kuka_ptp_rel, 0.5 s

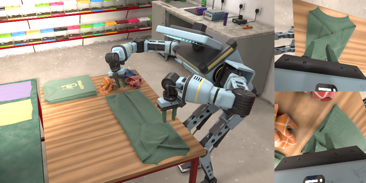R joints 123 44 -88 84 104 -96 -12, 551 -254 846, -21 15 -97, -77 59 26, 29. L joints 144 59 -98 109 103 -96 -41, 485 313 935, 0 0 -100, 100 -1 0, 40. Torso joints 306. Base. Camera 988 1218 1693, -30 -81 -50, -93 36 -2

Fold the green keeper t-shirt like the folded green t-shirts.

R: PTP_REL {A1 7.41, A2 -1.24, A3 0.43, A4 8.98, A5 -3.18, A6 -1.82, A7 5.68}
R: GRIP(33.1)
L: PTP_REL {A1 0.14, A2 0.03, A3 0.08, A4 0.00, A5 0.08, A6 -0.12, A7 0.00}
SET_torso({t1 -1.1})
